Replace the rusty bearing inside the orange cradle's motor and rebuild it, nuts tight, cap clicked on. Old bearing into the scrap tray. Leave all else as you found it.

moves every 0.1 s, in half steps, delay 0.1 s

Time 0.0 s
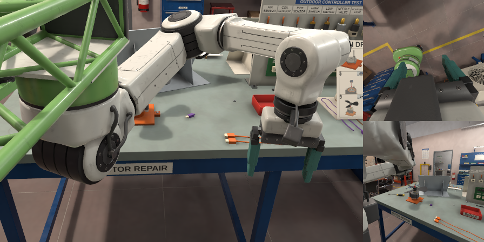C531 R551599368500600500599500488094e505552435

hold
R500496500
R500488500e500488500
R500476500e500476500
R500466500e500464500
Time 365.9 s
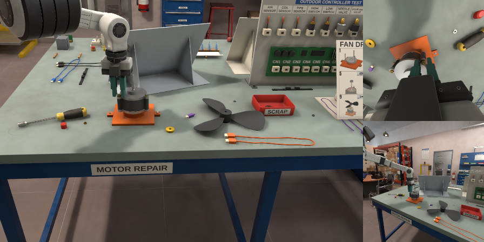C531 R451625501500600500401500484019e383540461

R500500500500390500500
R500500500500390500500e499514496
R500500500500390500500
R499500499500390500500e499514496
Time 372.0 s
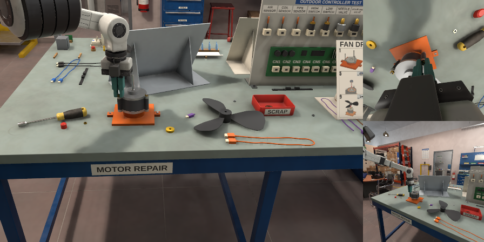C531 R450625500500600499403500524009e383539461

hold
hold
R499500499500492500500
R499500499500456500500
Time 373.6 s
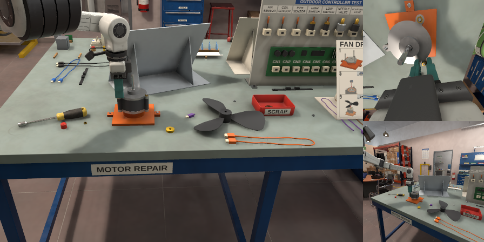C531 R451625501500600500539500408019e382548458

R500500500500390500500
R500500500500390500500e499520493
R500500500500388500500
R499500499499388501500e502522493
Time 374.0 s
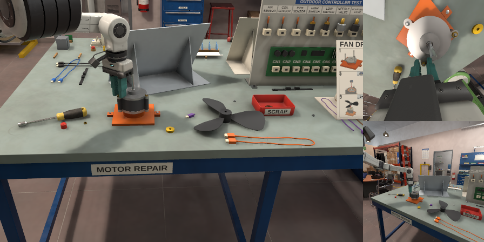C531 R451625501500600500594500465019e382553456

R500500500499390501500
R500500500500390500500e503524492
R500500500500390500500
R500500500500390500500
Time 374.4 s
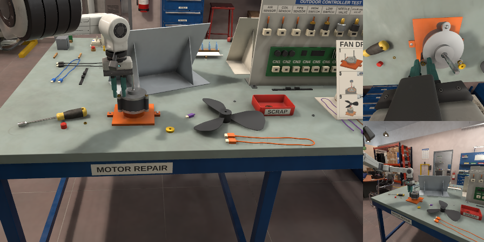C531 R451625501500600500590500543019e383558454

R501500499500390500500e504528490
R500500500500390500500
R499500501500390500500e506528489
R500500500500390500500
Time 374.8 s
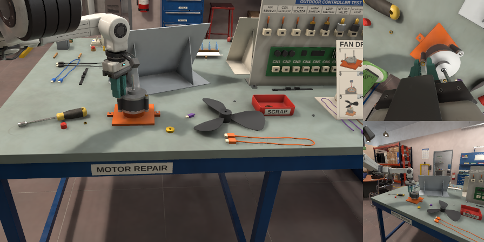C531 R451625501500600500531500595019e384565452

R500500497500398500500
R501500499500434500500e504520493
hold
hold
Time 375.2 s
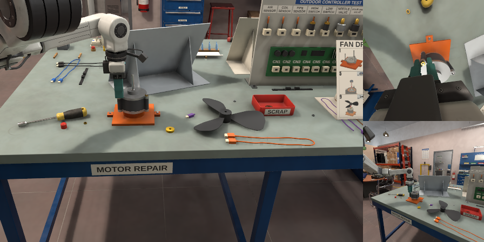C531 R451625501500600500483500598019e385569450

hold
R500498500500500500481
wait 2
R500498497500508500500
R500500497500546500500
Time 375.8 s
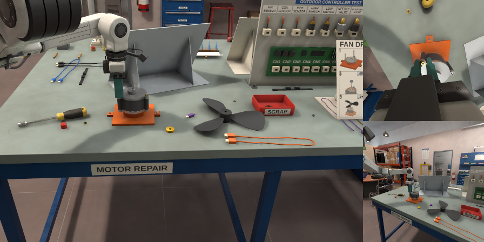C531 R451625500500600500483500599010e385569450

R499500501500586500500e493472510
R499500501500606500500
R500500503500610500500e494466514
R500500503500610500500
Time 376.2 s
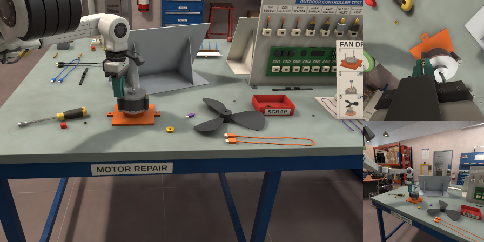C531 R451625500500600499543500590009e383563453

R500500503501610499500e493464513
R500500503503610500500
R500500503503612500500
R500500503503612500500e500472511
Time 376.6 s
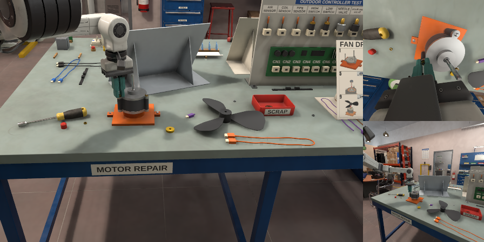C531 R451625500500600499591500541009e382558454

R500500503503610500500
R501500504501610499500
R501500504501610499500e501476510
R503500503501612499500
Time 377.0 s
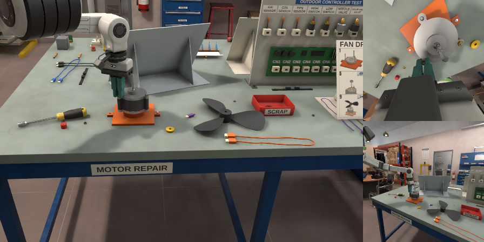C531 R450625500500600499593500463009e382553456

R503500503501612499500e501474510
R503500503501610499500
R503500503501610499500
R503500503501612499500e501480507
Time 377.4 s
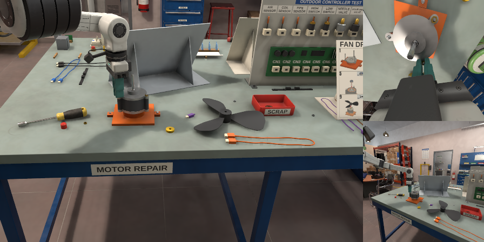C531 R450625500500600499528499404009e382547458

R503500503501612499500
R504500502501612499500
R503500500501612499500e503482506
R503500500501610499500
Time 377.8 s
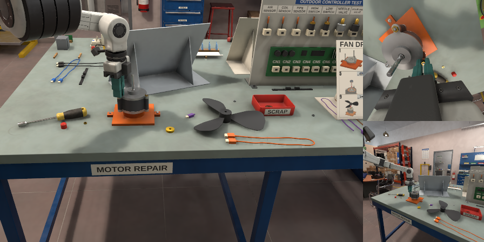C531 R450625500500600500450499414009e383543460

R503500500501610499500
R503500500500612500500e503486506
R503500500500612500500
R501500499499610499500e501484504
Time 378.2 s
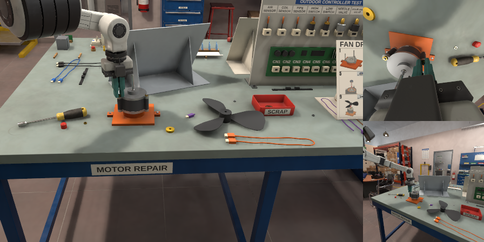C531 R450625501500600500406500467009e383541461

R501502499499602499510
R501502499500566500500
R501500499500526500500
hold
